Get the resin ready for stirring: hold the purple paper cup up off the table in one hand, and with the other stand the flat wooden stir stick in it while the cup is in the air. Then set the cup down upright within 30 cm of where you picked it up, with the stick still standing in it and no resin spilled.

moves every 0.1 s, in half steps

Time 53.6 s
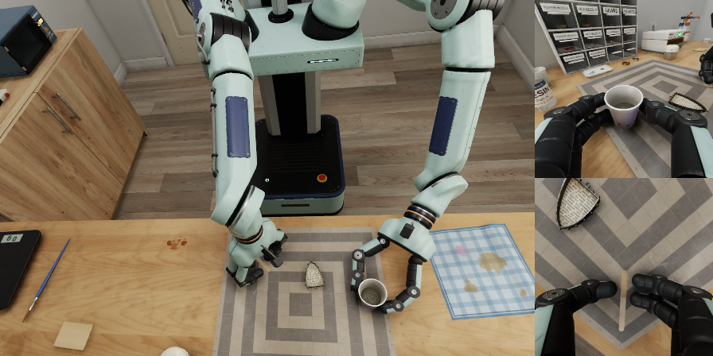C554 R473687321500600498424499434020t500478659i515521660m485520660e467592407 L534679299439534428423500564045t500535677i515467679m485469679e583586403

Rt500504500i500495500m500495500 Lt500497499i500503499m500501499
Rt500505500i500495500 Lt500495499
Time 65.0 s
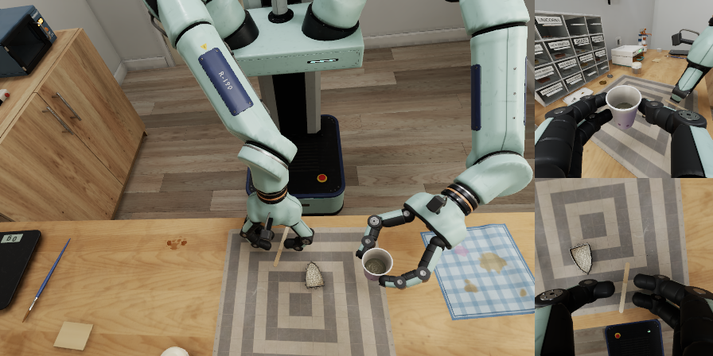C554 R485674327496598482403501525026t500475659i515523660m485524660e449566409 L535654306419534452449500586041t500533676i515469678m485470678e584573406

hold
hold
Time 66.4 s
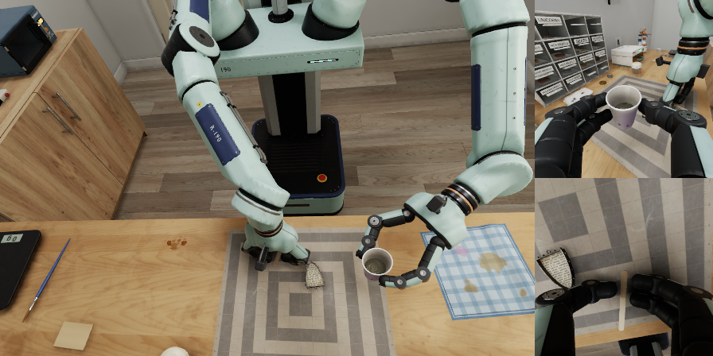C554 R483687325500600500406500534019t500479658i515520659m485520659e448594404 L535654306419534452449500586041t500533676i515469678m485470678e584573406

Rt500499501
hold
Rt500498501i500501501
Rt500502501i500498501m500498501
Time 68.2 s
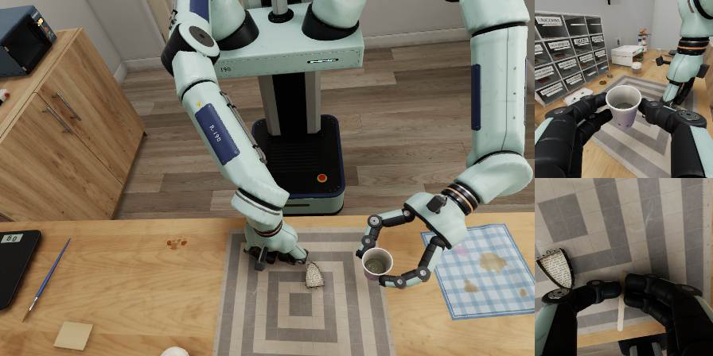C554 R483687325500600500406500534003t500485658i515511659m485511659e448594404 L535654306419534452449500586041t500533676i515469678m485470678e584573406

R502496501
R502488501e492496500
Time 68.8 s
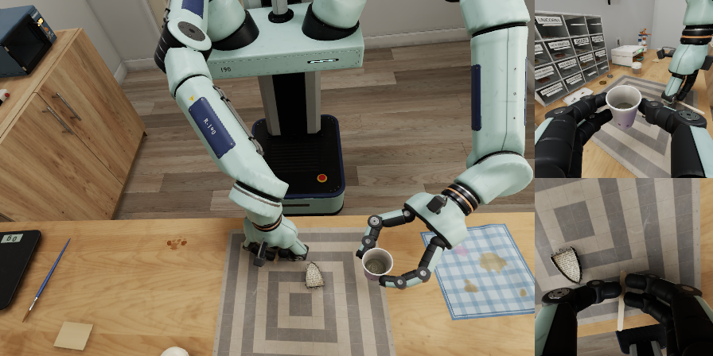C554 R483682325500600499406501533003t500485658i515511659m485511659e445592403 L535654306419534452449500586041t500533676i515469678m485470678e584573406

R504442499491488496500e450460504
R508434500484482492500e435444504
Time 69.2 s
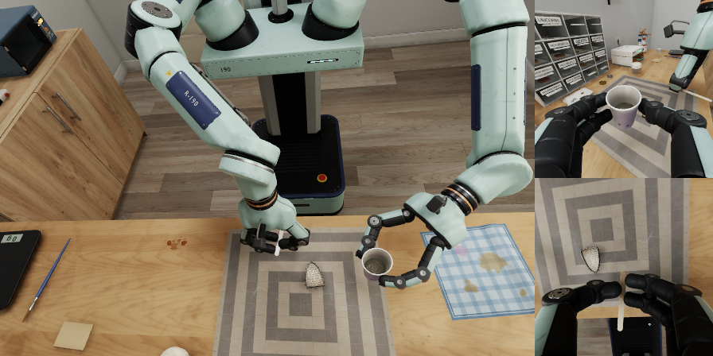C554 R486666324506599487402509518003t500485658i515511659m485511659e433581405 L534654306419534452449500586041t500533676i515469678m485470678e584573406

R527428491477474489500
R530430488477474489500
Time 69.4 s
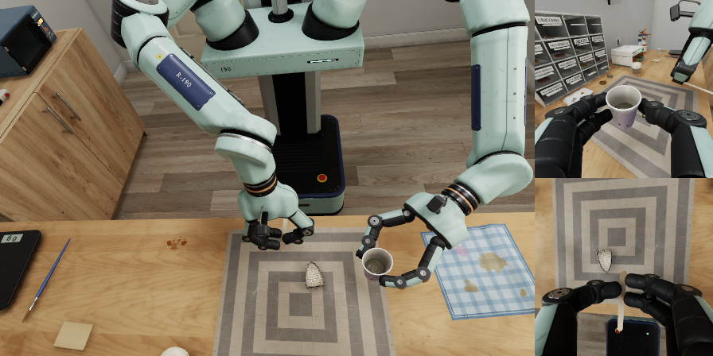C554 R489659323512597479401513507003t500485658i515511659m485511659e429575406 L535654306419534452449500586041t500533676i515469678m485470678e584573406

R532434488477474489500
R536436487477474489500
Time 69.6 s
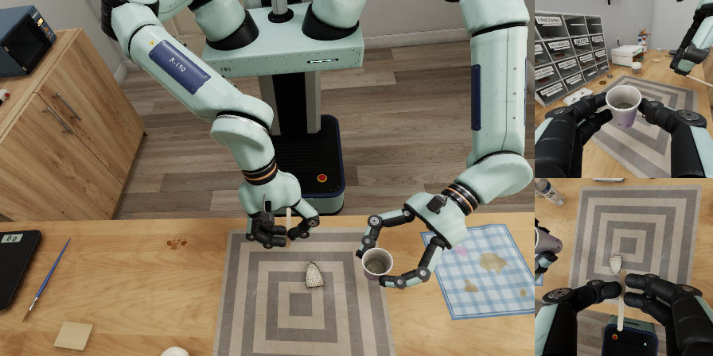C554 R493652321517594472402517497003t500485658i515511659m485511659e425571408 L535654306419534452449500586041t500533676i515469678m485470678e584573406

R539440484477474489500
R543444483475474490500
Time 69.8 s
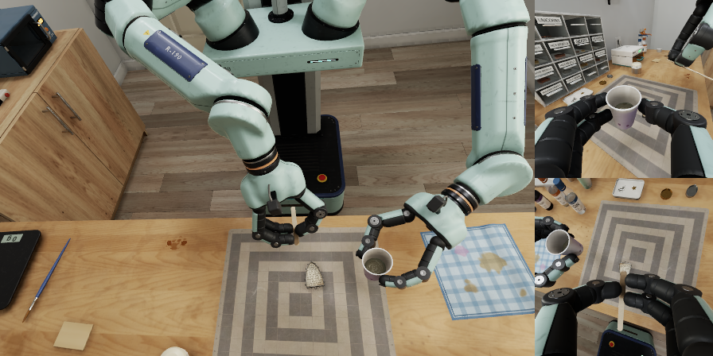C554 R497645319524591466403520486003t500485658i515511659m485511659e423569409 L535654306419534452449500586041t500533676i515469678m485470678e584573406

R547448480475474490500e489486507
R549450482475474490500
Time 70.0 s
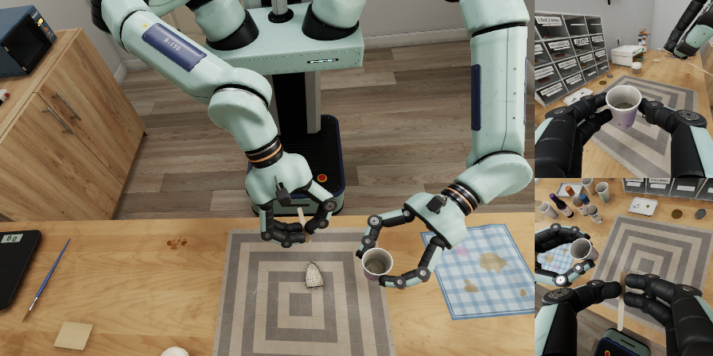C554 R502640317530587461406521474003t500485658i515511659m485511659e422567409 L535654306419534452449500586041t500533676i515469678m485470678e584573406

R549454480477474489500
R549458480477472489500
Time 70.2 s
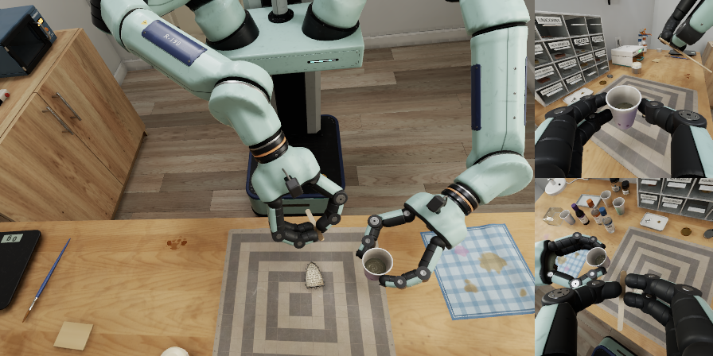C554 R508635315537582457410522463003t500485658i515511659m485511659e421567409 L535654306419534452449500586041t500533676i515469678m485470678e584573406

R548464478475474490500
R550466477475474490500
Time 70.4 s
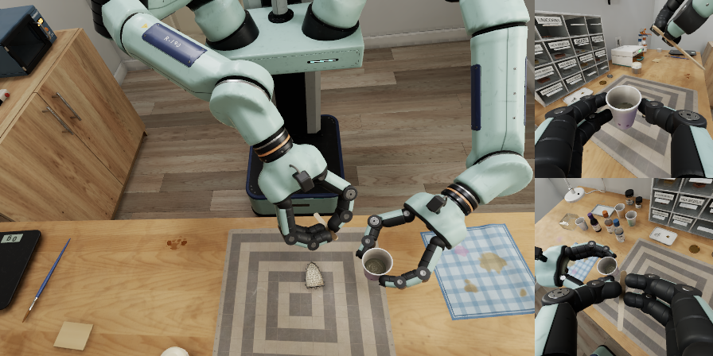C554 R513631313544577454414521453003t500485658i515511659m485511659e421570409 L535654306419534452449500586041t500533676i515469678m485470678e584573406

R552468479475474490500
R550474477477474489500
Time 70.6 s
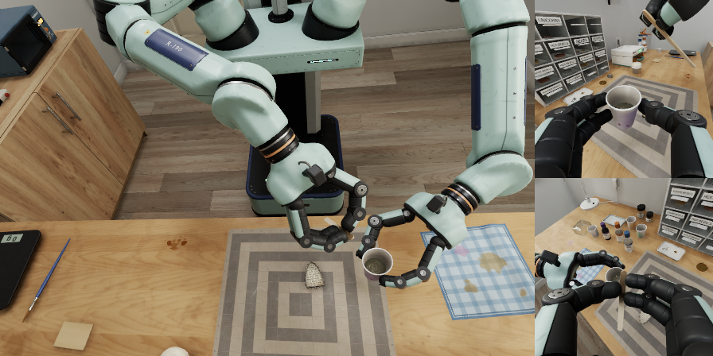C554 R519628310551571452420519443003t500485658i515511659m485511659e421573408 L535654306419534452449500586041t500533676i515469678m485470678e584573406

R548478478476474487500
R546482478474474488500
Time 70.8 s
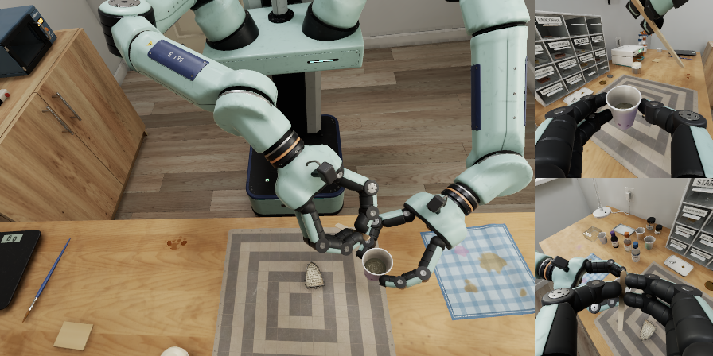C554 R523626308557566452425518436003t500485658i515511659m485511659e422578406 L535654306419534452449500586041t500533676i515469678m485470678e584573406

R546486478475474490500
R545488481475474490500
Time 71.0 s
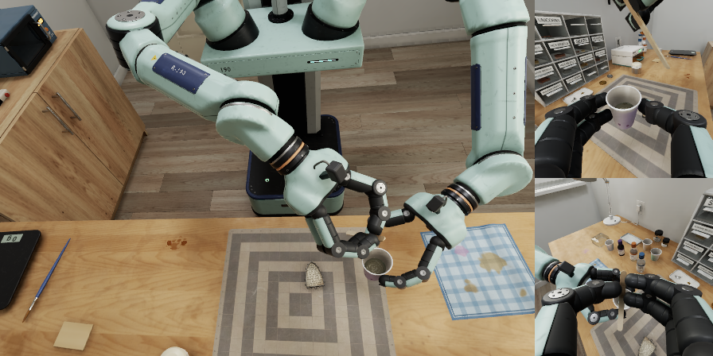C554 R529623306566558452434513426003t500485658i515511659m485511659e424584405 L535654306419534452449500586041t500533676i515469678m485470678e584573406

R541494482475474490500
R535498481475474490500
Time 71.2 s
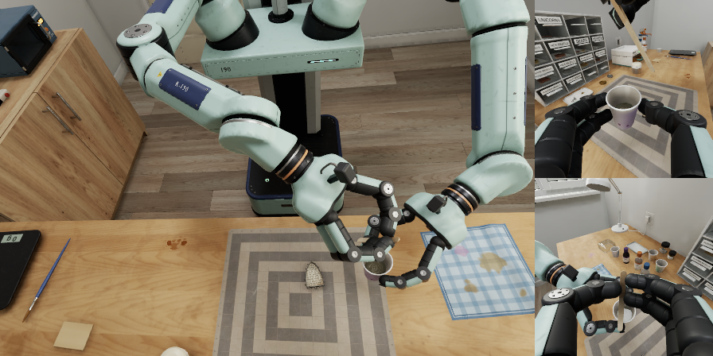C554 R534623304572552454442508419003t500485658i515511659m485511659e426591404 L535654306419534452449500586041t500533676i515469678m485470678e584573406

R529500483479476489500
R524504488482480492500
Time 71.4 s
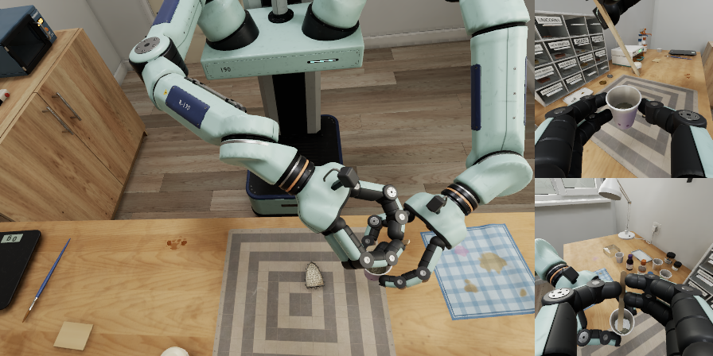C554 R537623302578546457450504414003t500485658i515511659m485511659e430598403 L535654306419534452449500586041t500533676i515469678m485470678e584573406

R520506489486488495500
R517506492491492496500
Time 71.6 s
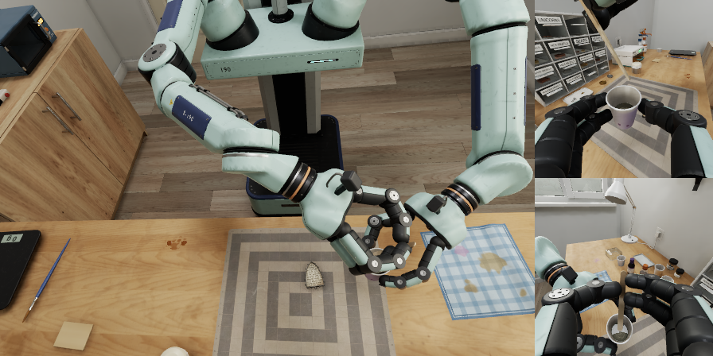C554 R539623301580543458453501412003t500485658i515511659m485511659e433602403 L535654306419534452449500586041t500533676i515469678m485470678e584573406

hold
R504502499
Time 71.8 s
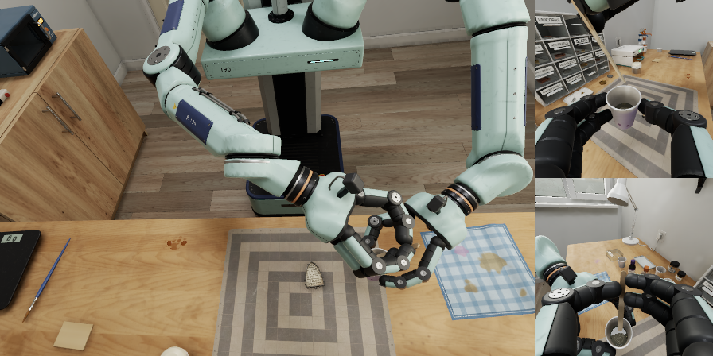C554 R540624301581542459454500411003t500485658i515511659m485511659e435603403 L535654306419534452449500586041t500533676i515469678m485470678e584573406

hold
hold
hold
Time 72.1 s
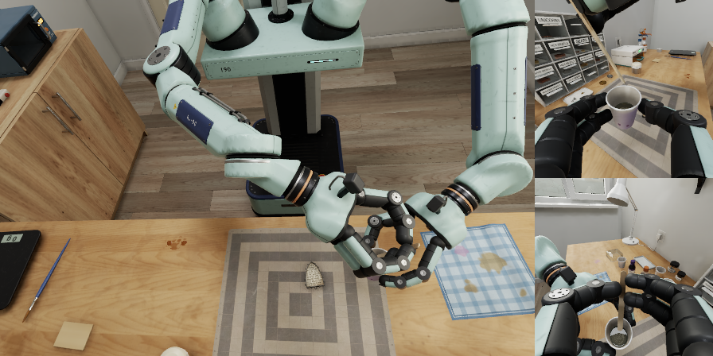C554 R540624301581542459454500411003t500485658i515511659m485511659e435603403 L535654306419534452449500586041t500533676i515469678m485470678e584573406

R500512500
R500528502
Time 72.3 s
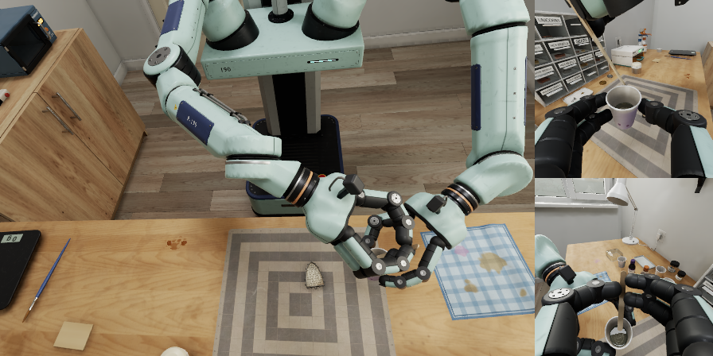C554 R540626301581542459454500411003t500485658i515511659m485511659e435604403 L535654306419534452449500586041t500533676i515469678m485470678e584573406

R499542502
R499546504
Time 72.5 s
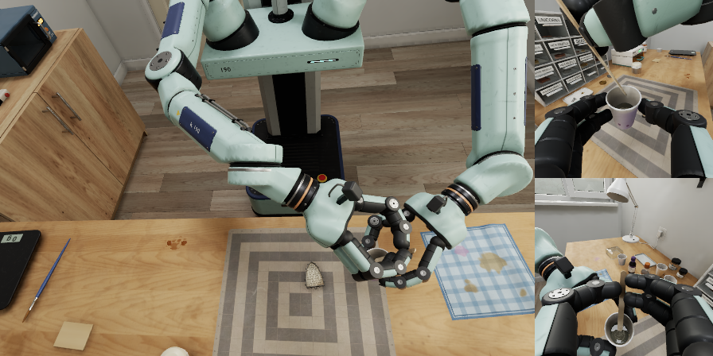C554 R540630301581542459454500411003t500485658i515511659m485511659e434607403 L535654306419534452449500586041t500533676i515469678m485470678e584573406

R497542505
R497540503
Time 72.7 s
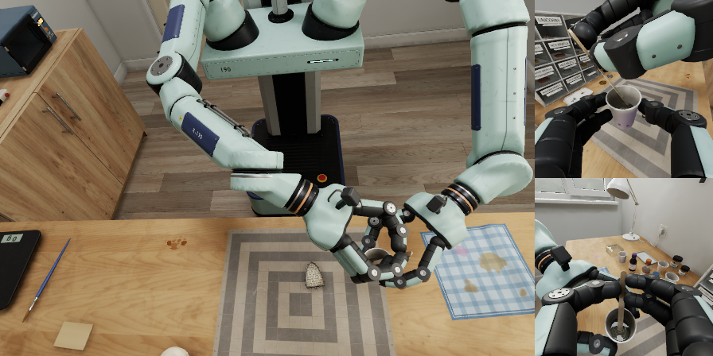C554 R540635301581542458454500411003t500485658i515511659m485511659e434609404 L535654306419534452449500586041t500533676i515469678m485470678e584573406

R494532501
R495526503
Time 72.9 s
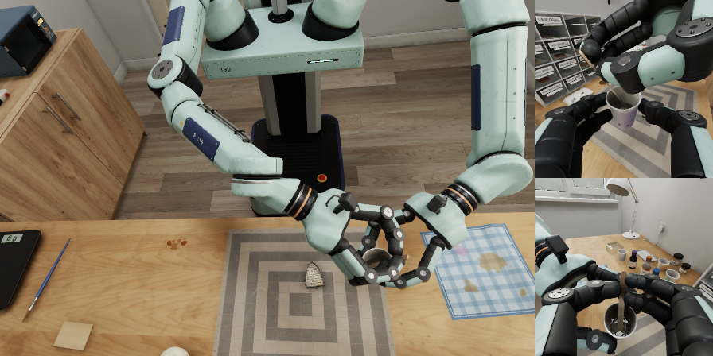C554 R539637301581542458454500411003t500485658i515511659m485511659e433612404 L535654306419534452449500586041t500533676i515469678m485470678e584573406

R497518503
R497514503
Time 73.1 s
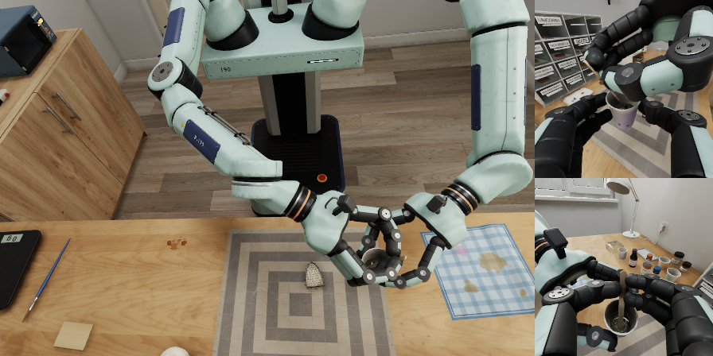C554 R539640302581542459454500411003t500485658i515511659m485511659e433613404 L535654306419534452449500586041t500533676i515469678m485470678e584573406

hold
hold
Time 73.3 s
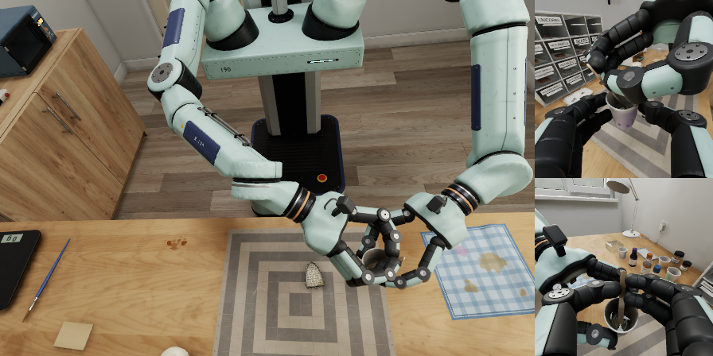C554 R538641302581542458454500411003t500485658i515511659m485511659e432614404 L535654306419534452449500586041t500533676i515469678m485470678e584573406

hold
Ri500499500m500499500
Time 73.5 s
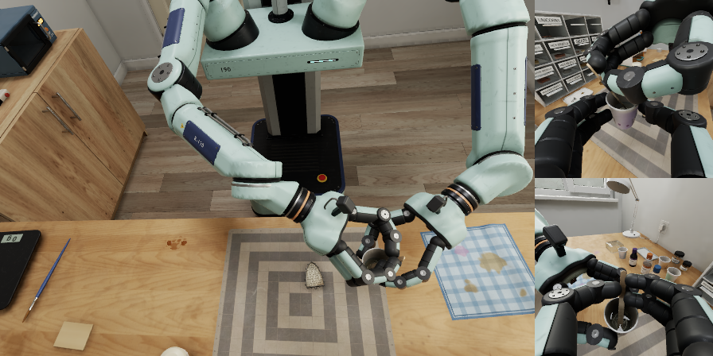C554 R538640302581542458454500411003t500485658i515511659m485511659e432614404 L535654306419534452449500586041t500533676i515469678m485470678e584573406

Rt500501500
Rt500499500i500501500m500501500
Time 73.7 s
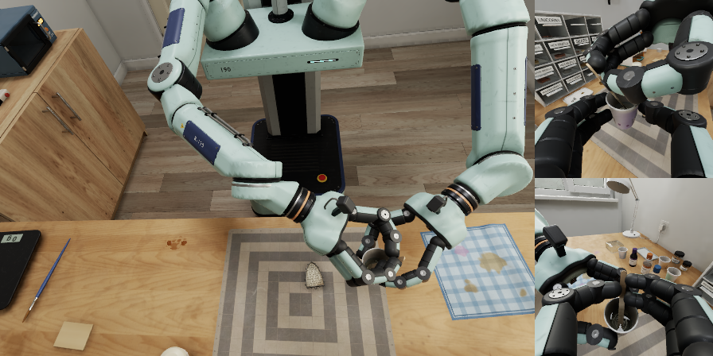C554 R538640302581542459454500411003t500485658i515511660m485511660e432614404 L535654306419534452449500586041t500533676i515469678m485470678e584573406

R500500500
Rt500498500i500502500m500502500
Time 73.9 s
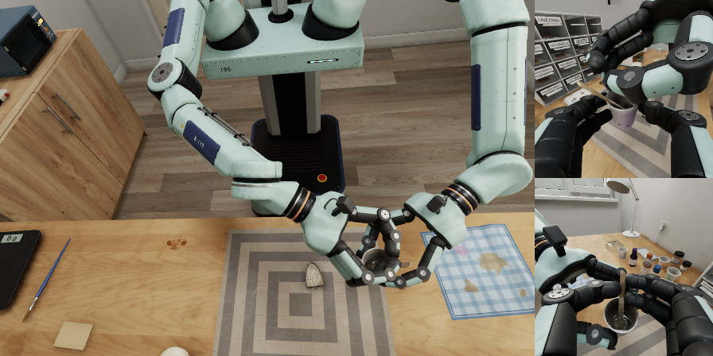C554 R538640302581542458454500411004t500485658i515511660m485511660e432614404 L535654306419534452449500586041t500533676i515469678m485470678e584573406

Rt500496500i500505500m500505500
Rt500493500i500508500m500508500
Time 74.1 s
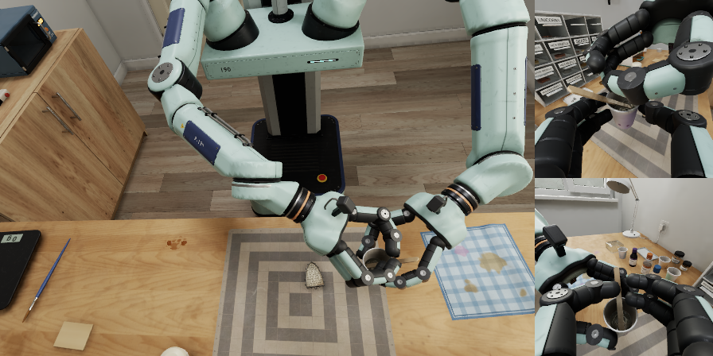C554 R538640302581542459454500411009t500482658i515514660m485514660e432614404 L535654306419534452449500586041t500533676i515469678m485470678e584573406

Rt500495500i500507500m500507500
hold
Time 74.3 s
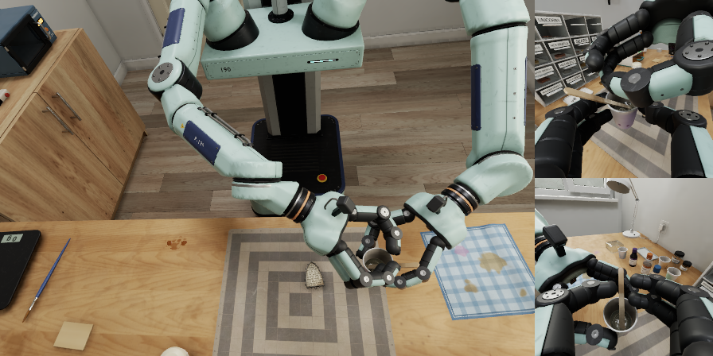C554 R538640302581542459454500411018t500479658i515518660m485518660e432614404 L535654306419534452449500586041t500533676i515469678m485470678e584573406

hold
hold
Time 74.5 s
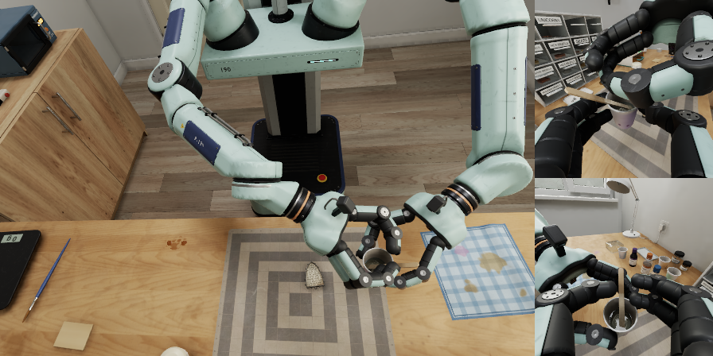C554 R538640302581542459454500411019t500478658i515519660m485519660e432614404 L535654306419534452449500586041t500533676i515469678m485470678e584573406

hold
hold
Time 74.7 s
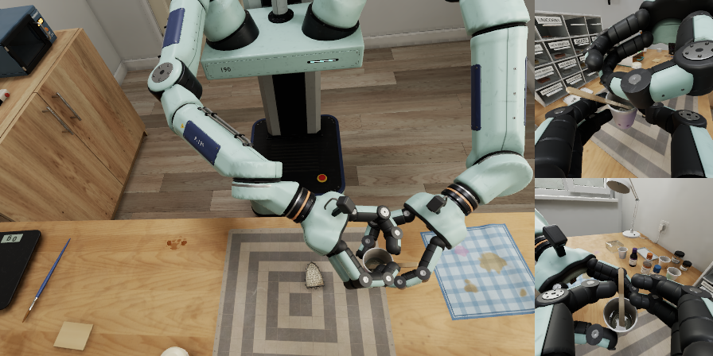C554 R538640302581542459454500411019t500478658i515520660m485520660e432614404 L535654306419534452449500586041t500533676i515469678m485470678e584573406

R487494507t500499500i500502500m500502500 L500500498500498500500
R473486515t500495500i500505500m500505500 L499502496500496500500
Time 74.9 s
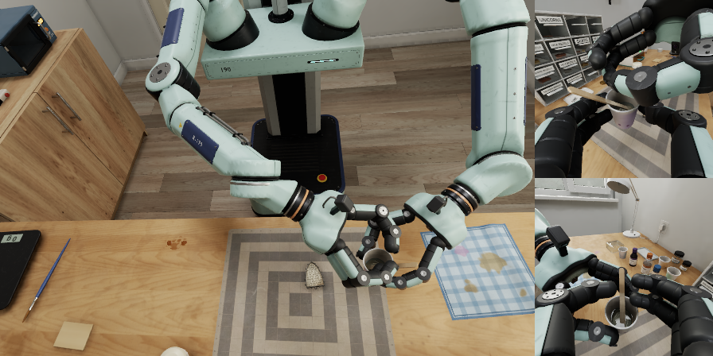C554 R537640303581542458454500411020t500478658i515520660m485520660e431614404 L535654305420534451448500586041t500533676i515469678m485470678e584573406

R456480521500502502500t500492500i500509500m500509500 L499508494500492498500
R450478525503502505500t500490500i500511500m500511500 L498514490501486498500
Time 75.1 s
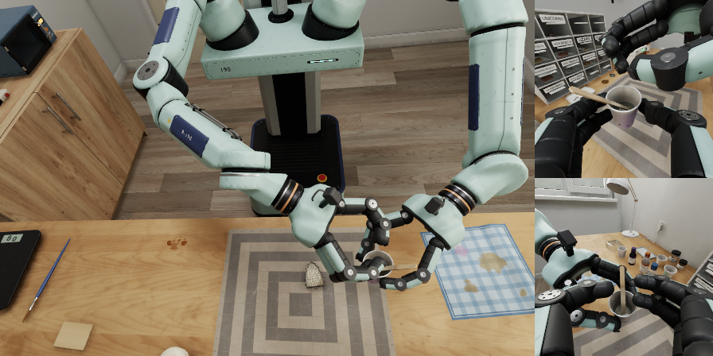C554 R532638305580543458453500412031t500473658i515526660m485526660e424612405 L535655304422535449445500584041t500533676i515469678m485470678e584572406

R449480527509506512500t500489502i500512502m500512502 L499520486501482498500
R447482529513510519500t500489507i500511507m500511507 L498528484501478498500
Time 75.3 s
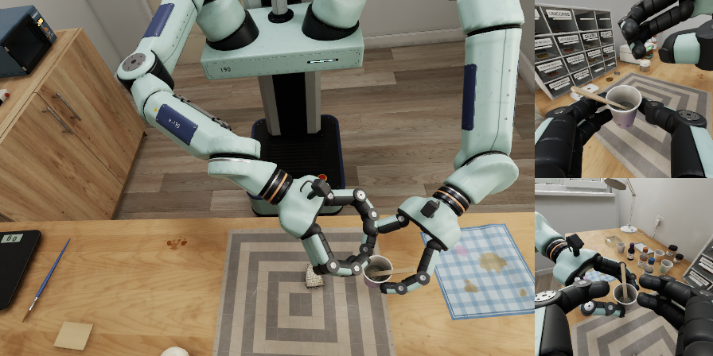C554 R526636308576548457450501413044t500466659i515533661m485533661e417607405 L534658303425536444440500580041t500533676i515469678m485470678e584572406

R447484529516512523500t500488512i500511512m500511512 L499538486503474497500
R446488530516512523500t500489515i500507513m500507513 L497546488503472497500
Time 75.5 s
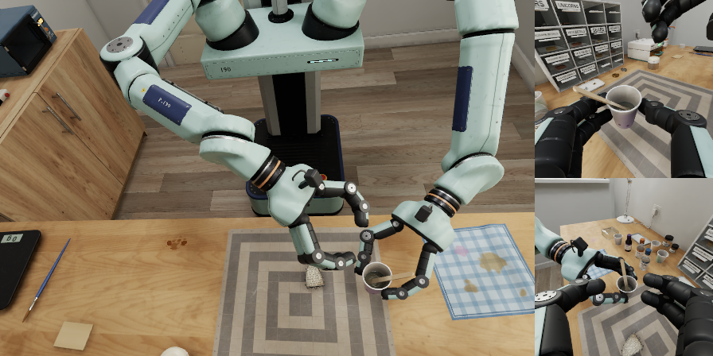C554 R521634311570557456446501416060t500458668i515540669m485540669e412597406 L534662301432537437432500574041t500533676i515469678m485470678e584572406

R444492530516512523500t500489511i500510511m500510511 L497552488503476497500
R443494528516512525500t500489506i500510506m500510506 L498558492503480495500
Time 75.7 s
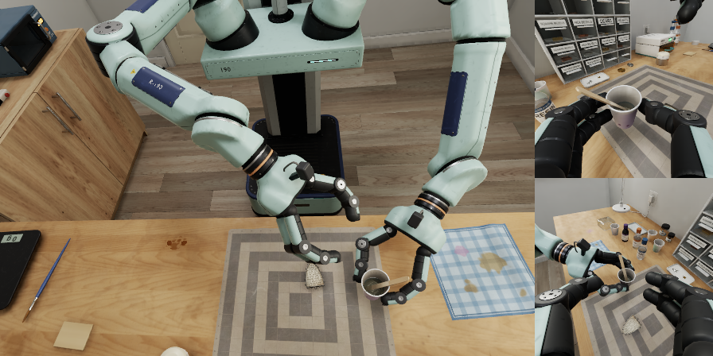C554 R514634314563565456442501418072t500451676i515546676m485546676e409589408 L534668299437538432427499568041t500533676i515469678m485470678e583574406

R443496528518512524500t500491502i500511503m500511503 L501552494501486498500
R446500530516512523500 L500548498
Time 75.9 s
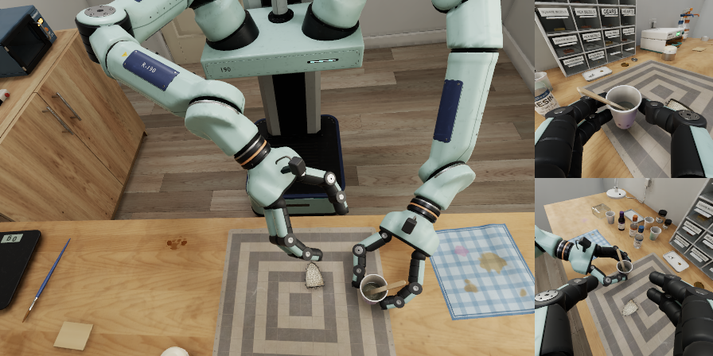C554 R508634317555572458438501421085t500445677i515552678m485552678e407581409 L534674299440539430424500565041t500533676i515469678m485470678e583577405

R451502526513512521500 L501536498
R458504523513510518500 L500528498
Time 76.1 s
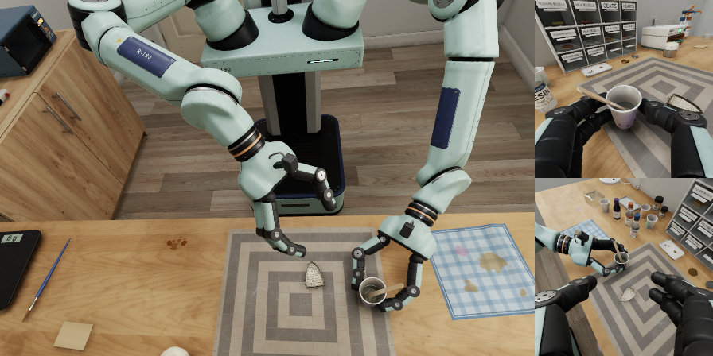C554 R503634320548577459435500424088t500444677i515554678m485554678e406575411 L534677299440539430424500565041t500533676i515469678m485470678e583581404

R469502518509506512500 L501516498
R480502511506504509500 L500510500
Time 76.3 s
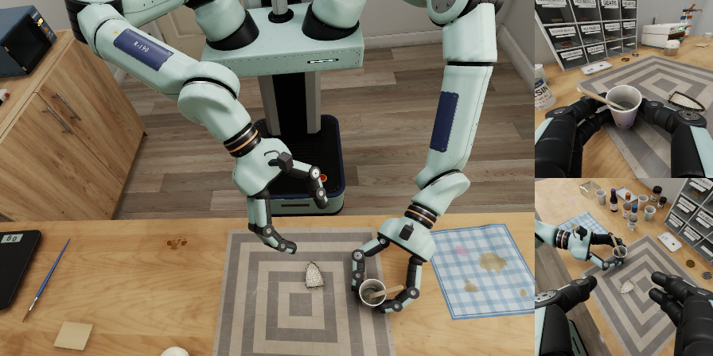C554 R499635322544580460433500426088t500444677i515554678m485554678e406572412 L534679299440539430424500565041t500533676i515469678m485470678e583583403

R491502506 L500502500
R499500502
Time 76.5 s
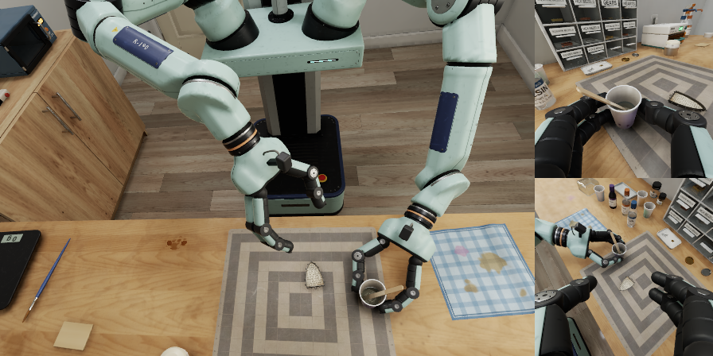C554 R499635322543581460433500426088t500444677i515554678m485554678e406571412 L534679299440539430424500565041t500533676i515469678m485471678e583583403

hold
hold
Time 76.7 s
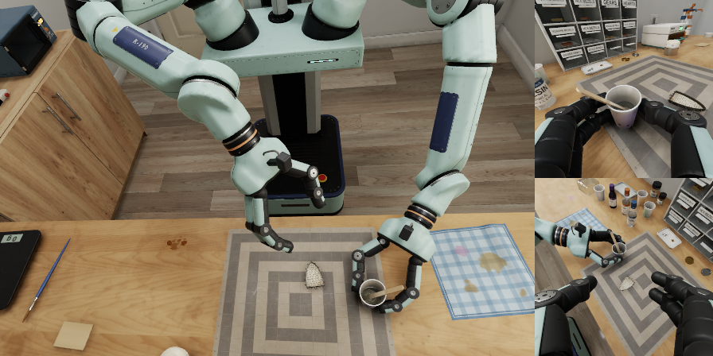C554 R499635322543581461433500426088t500444677i515554678m485554678e406571412 L534679299441539430424500565041t500533676i515469678m485471678e583583403

Lt500499500i500500499m500500499
Lt500507500i500492500m500491500
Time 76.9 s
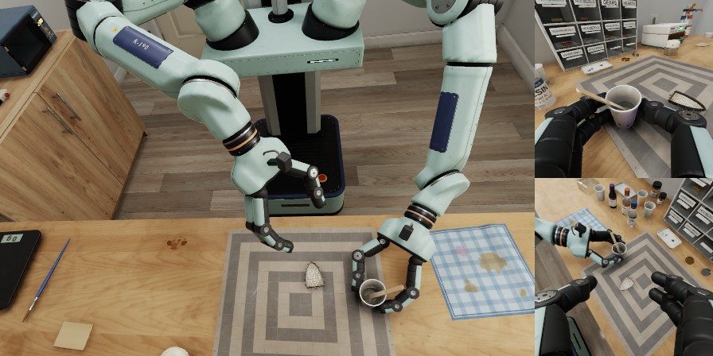C554 R499635322543581461433500426088t500444677i515554678m485554678e406571412 L534679299441539430424500564041t500533677i515468678m485470678e583583403

Lt500516500i500484500m500482500
L500500500t500518500i500482500m500480500
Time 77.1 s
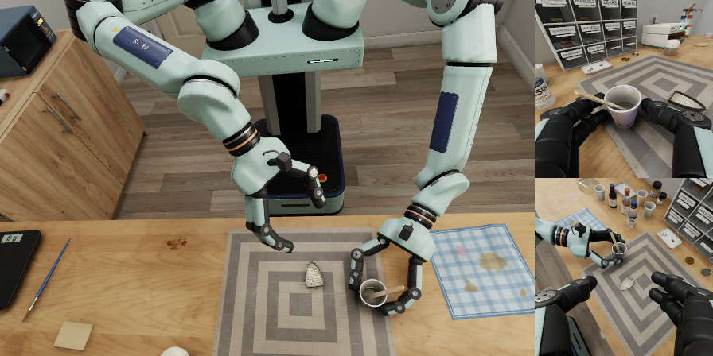C554 R499635322543581461433500426088t500444677i515554678m485554678e406571412 L534679299441539430424500565054t500539677i515462678m485463678e583583403

Lm500486500
hold
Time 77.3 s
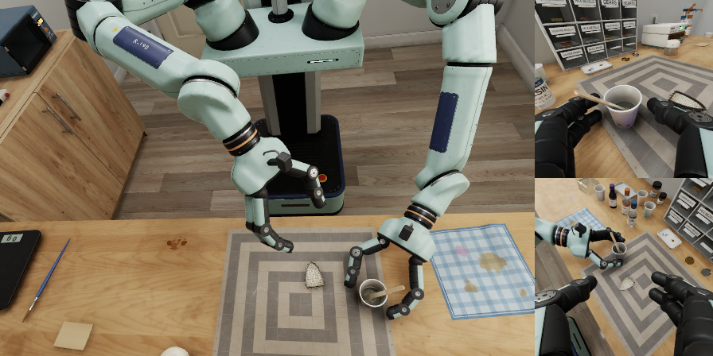C554 R499635322543581461433500426088t500444677i515554678m485554678e406571412 L534679299441539430424500565077t500551677i515451678m485451678e583583403

hold
hold
